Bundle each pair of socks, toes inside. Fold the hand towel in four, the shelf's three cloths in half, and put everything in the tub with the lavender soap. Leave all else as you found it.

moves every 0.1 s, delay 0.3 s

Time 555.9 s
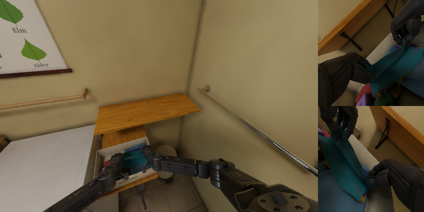C536 R476674351479593530447463576000t513540602i518547605m503546604r489542602l476544592e565617296 L444668337497593537508537407000t513458601i517451605m504454604r489456602l477455592e403610243 E480535

R500500499 L500499499499500500500
R501500499499500499500t502508496i499491497m500498499r500502500l500502500 Lt501495498i500510497m500501500r500499500l500498500
R501501498498500499500t501497500i500498499m500501500r500505500l500505500 L501500498498500500500t500505502i500504499m500498501r500496500l500495500
R501500498498500499500t500490502i500502500m500504501r500508500l501505499 L501500498498500500500t500513504i500499500m500495501r500493500l500494500
R500500498498500498500t500487503i500506501m500507502r500508500l500507500 L501500498497500500500t499515504i500497500m500493501r500492500l500494500e498495506
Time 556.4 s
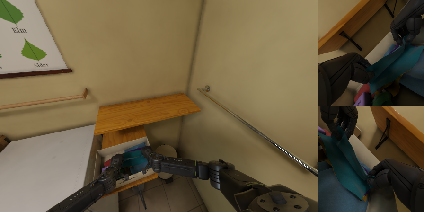C536 R476675350479593530447463576000t513540602i518547605m503546604r489542602l476544592e565617295 L444669337497593537508537407000t513458601i517451605m504454604r489456602l477455592e404611242 E480535

R500499498498500498500t501488503i500505501m500505502r500505500 L501499498497500500500t500513503i500497500m500496501r500496500
R501499497497500498500t500492501i500506500m500505500r500506500l500507500 L501499498496500500500t500508501i500495500m500495500r500495500l500494500
R501499497497500498500t500498500i500502500m500501500r500502500l500504500 L501499497496500499500t500502500i500498500m500499500r500498500l500497500
R501499497497500498500t500497500i500504500m500504500r500505500l500506500 L501499497496500499500t500503500i500495500m500496500r500495500l500495500
